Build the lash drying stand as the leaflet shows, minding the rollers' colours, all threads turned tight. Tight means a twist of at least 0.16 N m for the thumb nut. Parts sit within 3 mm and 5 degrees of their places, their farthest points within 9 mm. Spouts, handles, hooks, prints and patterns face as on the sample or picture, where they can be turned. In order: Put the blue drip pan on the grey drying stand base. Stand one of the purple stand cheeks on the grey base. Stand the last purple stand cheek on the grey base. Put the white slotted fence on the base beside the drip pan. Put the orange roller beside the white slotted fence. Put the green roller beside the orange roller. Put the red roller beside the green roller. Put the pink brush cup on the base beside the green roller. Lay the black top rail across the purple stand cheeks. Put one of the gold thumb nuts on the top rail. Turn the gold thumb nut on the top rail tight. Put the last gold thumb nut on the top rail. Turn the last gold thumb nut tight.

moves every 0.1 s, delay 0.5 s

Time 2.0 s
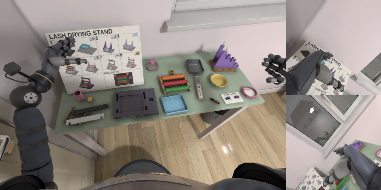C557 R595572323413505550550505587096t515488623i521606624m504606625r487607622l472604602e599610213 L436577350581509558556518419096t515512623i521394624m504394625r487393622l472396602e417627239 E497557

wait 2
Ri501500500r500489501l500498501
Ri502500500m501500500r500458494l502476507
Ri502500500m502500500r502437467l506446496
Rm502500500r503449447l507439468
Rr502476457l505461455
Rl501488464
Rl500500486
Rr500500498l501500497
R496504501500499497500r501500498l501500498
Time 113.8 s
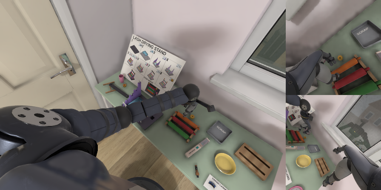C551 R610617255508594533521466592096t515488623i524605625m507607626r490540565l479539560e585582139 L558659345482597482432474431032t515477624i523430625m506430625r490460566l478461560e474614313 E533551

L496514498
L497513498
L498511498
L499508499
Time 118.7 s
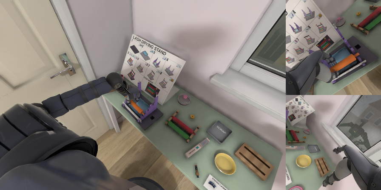C551 R610617255508594533521466592096t515488623i524605625m507607626r490540565l479539560e585582139 L481654361487599489426483435019t515470624i524436625m506436625r490458556l478458551e402600307 E533551

L500501500498500499500
L500504500497500498500
L500507500
L500510499
L500509499
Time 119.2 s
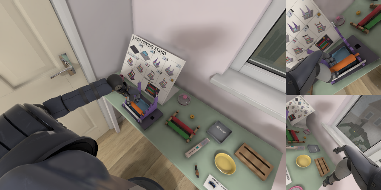C551 R610617255508594533521466592096t515488623i524605625m507607626r490540565l479539560e584582139 L481656360487599489426483435019t515470624i524436625m506436625r490458556l478458551e402601306 E533551

L500507500
hold
hold
hold
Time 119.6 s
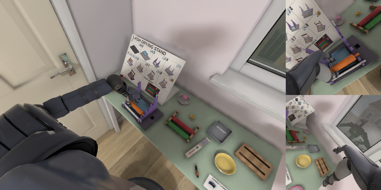C551 R610617255508594533521466592096t515488623i524605625m507607626r490540565l479539560e584582139 L481657360489598487426483435019t515470624i524436625m506436625r490458556l478458551e402602306 E533551

Lt501494499i499503499m500503499
Lt500499500i500501500m500501500
Lt500501500i500498500m500498500
Lt500502500i500497500m500497500
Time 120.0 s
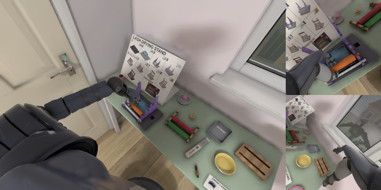C551 R610617255508594533521466592096t515488623i524605625m507607626r490540565l479539560e584582139 L481661360489598487426483435019t515470624i524436625m506436625r490458556l478458551e403603306 E533551

Lt500503500i500496500m500496500
Lt500503500
Lt500503500i500498500m500497500r500500503l501502502
Li500499500r500501504l500501503
Lt500502500i500499500r500502507l501502506
